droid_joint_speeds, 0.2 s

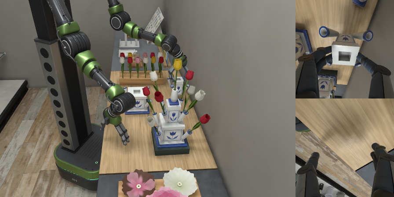R joints 18 24 43 -6 -107 -10, 476 -359 89, -1 1 -100, 99 -14 -1, 126, tips 0 -75 146, 12 74 147, -12 74 147. L joints -5 15 70 -21 -48 -133, 626 185 158, 7 -14 -99, 86 50 -1, 54, tips 0 36 145, 12 -35 146, -12 -35 146. Torso joints 845. Base. Camera 935 -1045 873, -32 76 -57, 92 40 2

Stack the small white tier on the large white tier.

[0.00, 0.01, -0.01, 0.00, 0.01, 0.00, 0.00, 0.000, 0.000, 0.000, 0.000, 0.000, 0.000, 0.000, 0.000, 0.000, 0.37, -0.45, 0.80, 0.37, -0.21, -0.54, 0.69, 0.000, 0.000, 0.000, 0.000, 0.000, 0.000, 0.000, 0.000, 0.000, 0.000, 0.000, 0.000, 0.00]
